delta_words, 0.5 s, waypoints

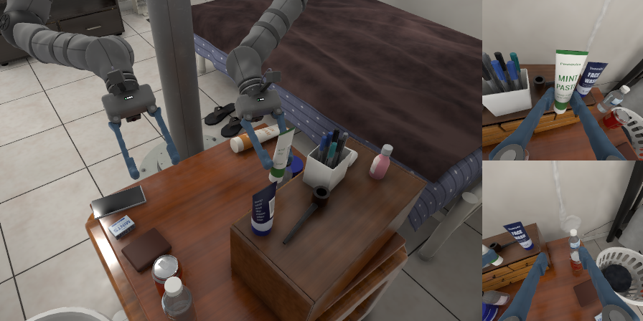R -170 493 476, 41 54 -74, -88 0 -48, 68. L 87 536 533, 31 47 -83, -93 -5 -37, 33. Camera 812, 1 71 70, 100 -1 0

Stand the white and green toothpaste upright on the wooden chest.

R right 0 tipaway 0 L right 18 down 38 near 49 tipnear 1 cw 4 tipright 4 close 3
